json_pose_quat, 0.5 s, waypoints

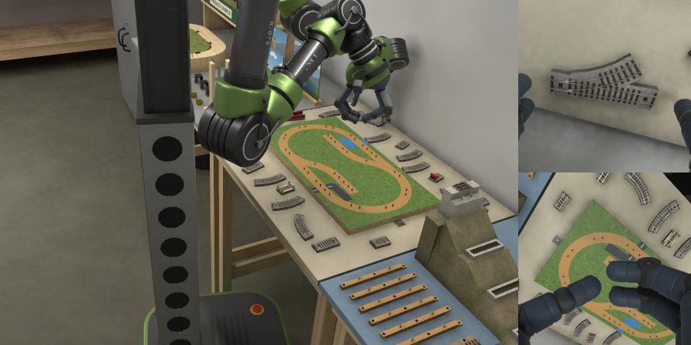R 305 -120 1127, 0 0 -100, -87 50 0, 5, tips 0 -11 129, 12 10 131, -12 10 131. L 553 387 888, 8 4 -100, -49 87 0, 124, tips 0 71 146, 12 -70 147, -12 -70 147. Base. Camera -113 -1082 1663, 17 82 -55, 98 -17 4
{"right": {"position": [0.305, -0.120, 1.127], "rotation": [0.002, -0.502, 0.865, -0.001], "gripper": 0.005, "thumb": [0.000, -0.011, 0.129], "index": [0.012, 0.010, 0.131], "middle": [-0.012, 0.010, 0.131]}, "left": {"position": [0.553, 0.387, 0.888], "rotation": [0.044, -0.255, 0.966, 0.011], "gripper": 0.124, "thumb": [0.000, 0.071, 0.146], "index": [0.012, -0.070, 0.147], "middle": [-0.012, -0.070, 0.147]}, "base": [0.000, 0.000, 0.000]}

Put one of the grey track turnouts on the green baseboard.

{"right": {"thumb": [0.000, -0.012, 0.129], "index": [0.012, 0.010, 0.130], "middle": [-0.012, 0.010, 0.130]}, "left": {"position": [0.553, 0.387, 0.862], "rotation": [0.043, -0.251, 0.967, 0.011]}}
